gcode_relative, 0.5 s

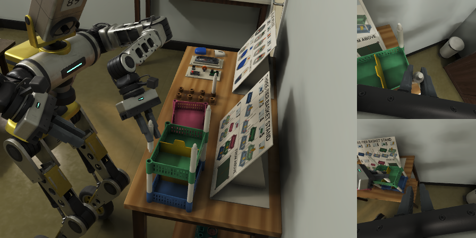R 456 -367 406, 63 43 -64, 56 -83 0, 15. L 506 -139 270, 62 -22 -76, -34 -94 0, 16. Base. Camera 909 -804 920, -35 72 -60, 88 47 4

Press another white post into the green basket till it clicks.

T2 G91 G1 X1.2 Y-8.8 Z-15.0 A0.0 B0.0 C0.0 S0.0
